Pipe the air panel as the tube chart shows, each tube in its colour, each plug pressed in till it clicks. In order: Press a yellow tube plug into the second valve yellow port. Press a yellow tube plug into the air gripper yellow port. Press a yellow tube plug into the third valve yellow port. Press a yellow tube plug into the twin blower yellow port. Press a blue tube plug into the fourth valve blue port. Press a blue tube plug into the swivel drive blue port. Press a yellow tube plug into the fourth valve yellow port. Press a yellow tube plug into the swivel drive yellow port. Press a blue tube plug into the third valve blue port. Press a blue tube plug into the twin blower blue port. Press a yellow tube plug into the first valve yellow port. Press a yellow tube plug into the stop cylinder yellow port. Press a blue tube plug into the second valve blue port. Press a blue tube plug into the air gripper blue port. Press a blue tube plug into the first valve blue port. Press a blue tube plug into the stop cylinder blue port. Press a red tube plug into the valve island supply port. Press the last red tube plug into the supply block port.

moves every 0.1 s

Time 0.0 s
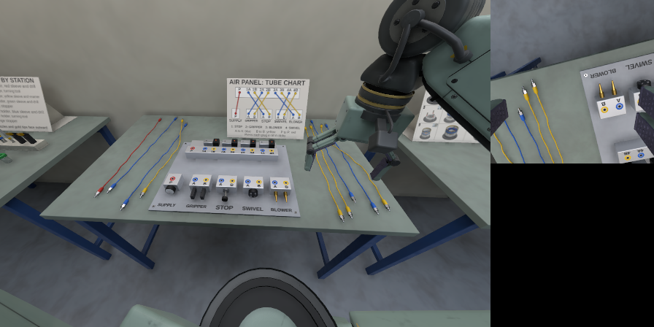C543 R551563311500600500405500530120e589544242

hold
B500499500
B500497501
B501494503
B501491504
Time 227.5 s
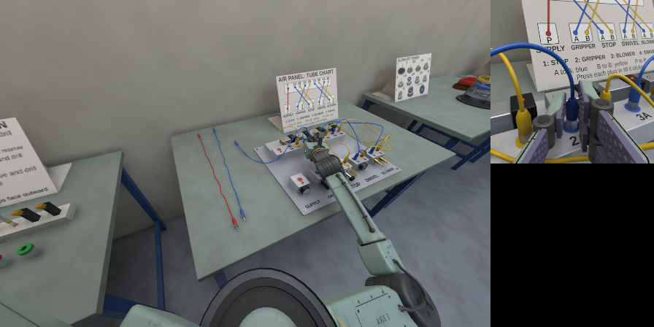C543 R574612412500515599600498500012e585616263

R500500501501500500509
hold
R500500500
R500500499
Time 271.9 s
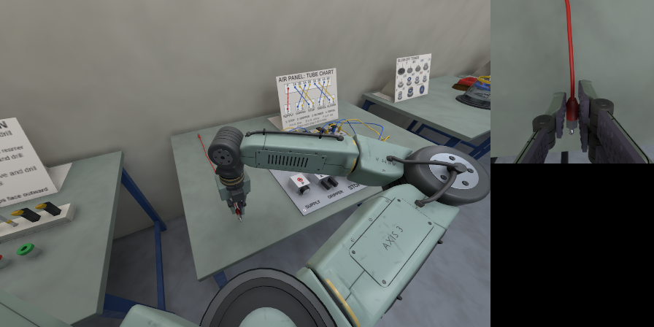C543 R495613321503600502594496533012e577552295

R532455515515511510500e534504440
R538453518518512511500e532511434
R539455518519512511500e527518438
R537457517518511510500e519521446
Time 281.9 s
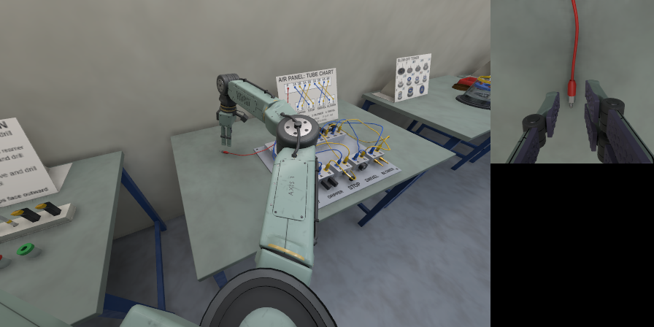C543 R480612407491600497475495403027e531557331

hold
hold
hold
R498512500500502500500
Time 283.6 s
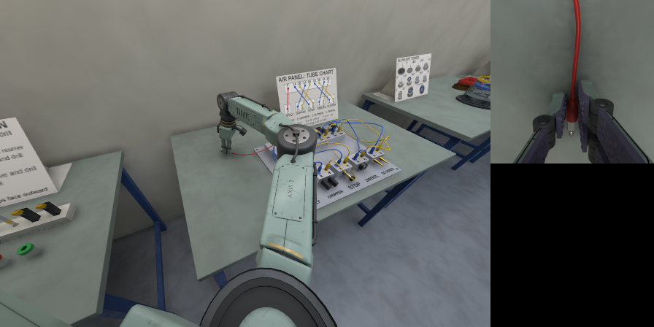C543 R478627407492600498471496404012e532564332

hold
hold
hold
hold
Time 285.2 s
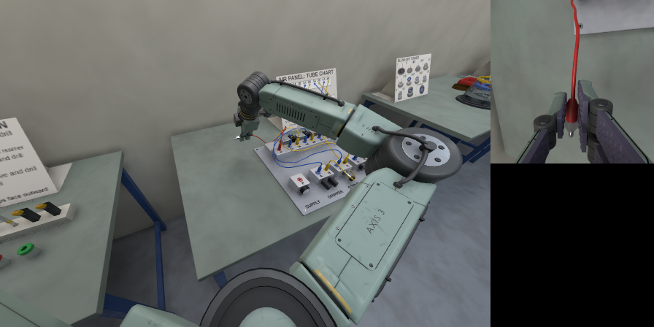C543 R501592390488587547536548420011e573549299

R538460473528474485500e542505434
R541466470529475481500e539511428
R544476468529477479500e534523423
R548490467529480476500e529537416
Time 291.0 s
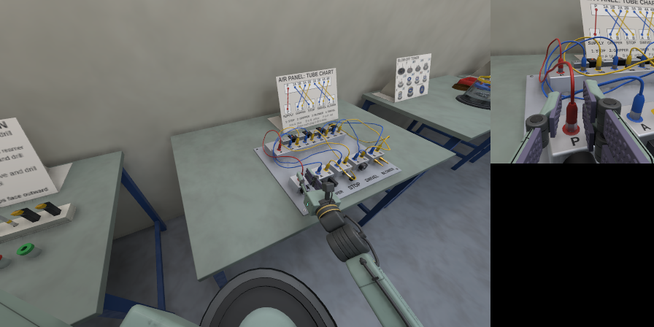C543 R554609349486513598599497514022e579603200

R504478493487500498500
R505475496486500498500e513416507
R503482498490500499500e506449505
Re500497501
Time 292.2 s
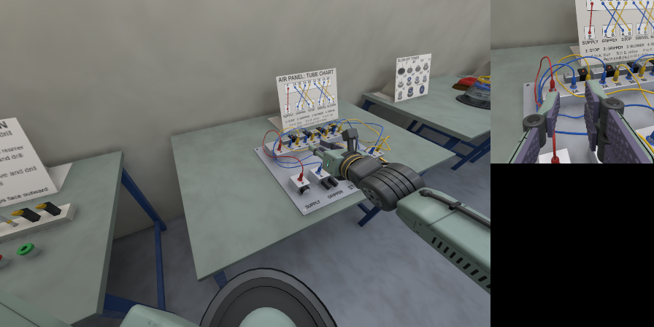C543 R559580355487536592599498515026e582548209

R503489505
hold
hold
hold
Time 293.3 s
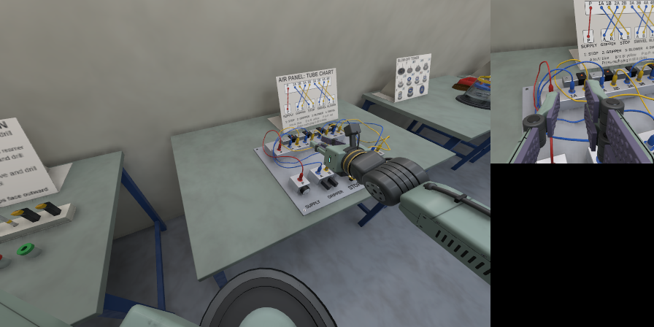C543 R560578355487536593599497515026e581545210

done
